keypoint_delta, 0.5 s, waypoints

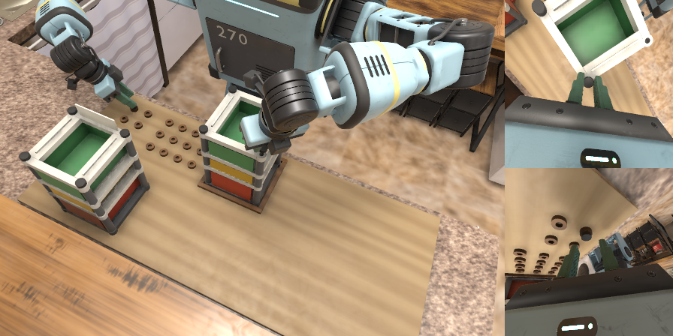R -323 785 760, 46 87 17, -34 0 94, 36. L 50 577 445, -12 94 32, 94 0 34, 18. Base. Camera 845, 4 83 56, 100 -5 0

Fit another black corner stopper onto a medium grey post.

R500500500 L499510500482501493516501506 B500500500
